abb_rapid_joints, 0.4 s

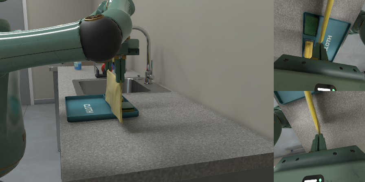R joints 106 29 -76 102 -130 133 118, 458 -111 1091, 0 0 -100, 100 -3 0, 2. L joints 108 33 -79 102 149 -131 28, 464 132 1094, 0 0 -100, -100 2 0, 2. Torso joints 298. Base. Camera 279 -926 1231, 27 94 -21, 96 -28 0
T_ROB_R: MoveAbsJ [105.7,29.5,-76.2,102.5,-129.6,133.5,117.5], vmax, fine, tool0;
T_ROB_R: g_MoveTo 2.2;
T_ROB_L: MoveAbsJ [107.9,32.9,-78.5,102.3,149.2,-131.2,28.2], vmax, fine, tool0;
T_ROB_L: g_MoveTo 2.2;
Set_torso [298.1];
Set_base [0.0,0.0,0.0];

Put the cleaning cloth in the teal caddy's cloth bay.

T_ROB_R: MoveAbsJ [105.9,12.0,-76.8,90.1,-131.3,131.8,122.5], vmax, fine, tool0;
T_ROB_R: g_MoveTo 0.0;
T_ROB_L: MoveAbsJ [106.2,48.2,-76.8,105.9,151.7,-136.1,20.7], vmax, fine, tool0;
T_ROB_L: g_MoveTo 0.0;
Set_torso [299.3];
Set_base [-0.1,0.0,0.0];
